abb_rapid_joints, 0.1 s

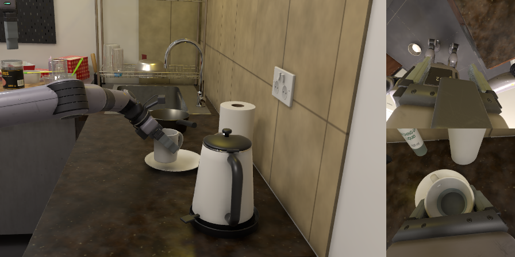R joints 100 33 -118 62 63 -57 -103, 692 -383 91, 59 -40 -70, -54 -84 2, 82. L joints 135 -11 -80 51 -53 115 -106, 336 -66 404, 0 0 -100, 0 -100 0, 94. Torso joints 291. Camera -211 -1156 528, 76 57 -31, 61 -79 4
T_ROB_R: MoveAbsJ [100.3,32.8,-118.1,61.9,62.6,-57.1,-103.4], vmax, fine, tool0;
T_ROB_R: g_MoveTo 82.1;
T_ROB_L: MoveAbsJ [135.2,-10.8,-80.5,50.9,-52.5,115.3,-105.6], vmax, fine, tool0;
T_ROB_L: g_MoveTo 94.0;
Set_torso [290.8];

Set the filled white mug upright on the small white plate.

T_ROB_R: MoveAbsJ [96.1,27.6,-114.8,49.2,66.6,-51.8,-114.6], vmax, fine, tool0;
T_ROB_R: g_MoveTo 72.1;
T_ROB_L: MoveAbsJ [135.1,-10.6,-80.5,51.4,-52.4,115.1,-105.4], vmax, fine, tool0;
Set_torso [291.8];
